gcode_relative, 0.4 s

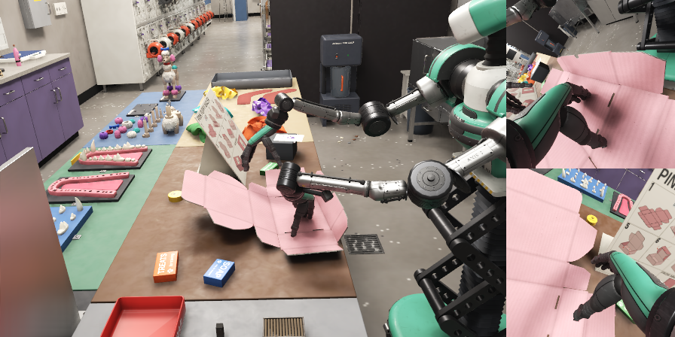R 682 -165 898, -13 24 -96, 97 -16 -17, 96, tips 15 -12 123, 21 106 124, 4 106 125, -13 107 122, -28 103 103. L 575 82 816, 12 -7 -99, 47 88 -1, 93, tips 15 6 124, 21 -101 125, 4 -102 126, -13 -102 122, -28 -101 104. Base. Camera 663 1177 1476, 4 -92 -40, -100 -2 -5

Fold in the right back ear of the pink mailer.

T1 G91 G1 X3.0 Y3.7 Z-2.5 A-0.3 B0.2 C-2.4 S96.0
T2 G91 G1 X0.0 Y0.0 Z0.0 A0.0 B0.0 C0.0 S91.1
T2 M100 (index) -0.2 -0.9 0.7
